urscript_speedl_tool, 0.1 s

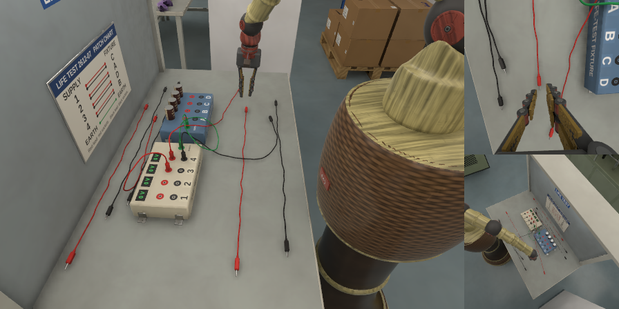R 61 637 1084, -3 100 3, -100 -3 9, 22. Base. Camera 730, 0 68 73, 100 0 0

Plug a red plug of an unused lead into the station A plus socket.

speedl(in_tool([-0.010, -0.006, 0.072, 0.07, -0.14, -0.13]), a=5)
rq_move(213)
set_base([0.000, 0.000, 0.00])
